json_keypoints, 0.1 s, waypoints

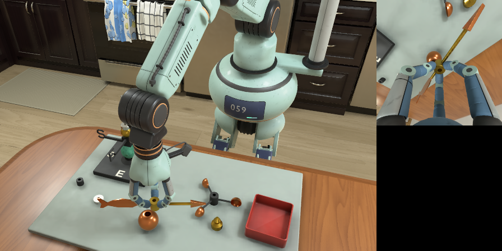R 597 -110 122, -1 0 -100, 95 32 0, 17, tips 0 -16 147, 15 9 146, -14 8 146. Base. Camera 1069 143 720, -76 -27 -59, -33 94 -1
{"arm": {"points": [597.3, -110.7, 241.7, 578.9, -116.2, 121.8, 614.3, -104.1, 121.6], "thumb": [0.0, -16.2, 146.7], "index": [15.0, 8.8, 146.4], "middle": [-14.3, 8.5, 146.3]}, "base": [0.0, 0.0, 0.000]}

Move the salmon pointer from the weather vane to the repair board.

{"arm": {"points": [625.4, -84.4, 212.5, 615.9, -88.5, 92.4, 637.4, -80.5, 92.7], "thumb": [0.0, -2.1, 140.1], "index": [0.8, -2.9, 137.4], "middle": [0.7, -0.3, 137.1]}, "base": [0.3, 0.3, 0.000]}
